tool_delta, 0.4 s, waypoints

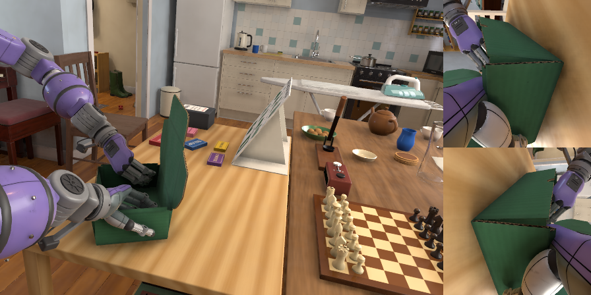R -113 418 572, 77 61 18, -24 3 97, 29, tips 16 25 124, 21 70 126, 4 67 125, -13 64 122. L -164 418 778, 74 63 26, -31 -3 95, 7, tips 13 -34 124, 21 -55 123, 4 -55 124, -12 -55 121. Base. Camera 1230, 4 36 93, 99 -11 0

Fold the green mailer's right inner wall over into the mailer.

R501500504502499500499t501500500i500500500m500500500r500500500 L499499502499498500494t506465483i499514494m500509496r500504499 B500500500
